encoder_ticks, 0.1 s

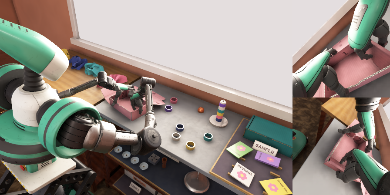R joints 61 26 -46 88 69 -88 -37, 531 -73 835, -2 -19 -98, 15 97 -19, 13, tips 15 28 124, 16 68 124, 6 43 69, -10 41 61, -22 40 56. L joints 47 24 -44 109 18 -84 41, 552 53 846, 8 -3 -100, -99 15 -9, 96, tips 15 36 106, 21 -130 107, 4 -131 108, -13 -130 104, -31 -125 83. Torso joints 201. Base. Camera -201 -716 1590, 65 52 -56, 63 -78 0
2745,2348,1520,3046,2829,1050,1622,13,15,28,124,16,68,124,6,43,69,-10,41,61,-22,40,56,2579,2325,1551,3290,2253,1094,2512,96,15,36,106,21,-130,107,4,-131,108,-13,-130,104,-31,-125,83,201,0,0,2048

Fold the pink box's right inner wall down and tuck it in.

2792,2306,1464,2997,2784,998,1641,0,16,42,121,16,62,123,6,43,68,-10,41,61,-21,41,55,2583,2316,1548,3261,2279,1079,2502,96,16,34,108,21,-127,109,5,-111,117,-13,-130,104,-30,-125,83,200,0,0,2048
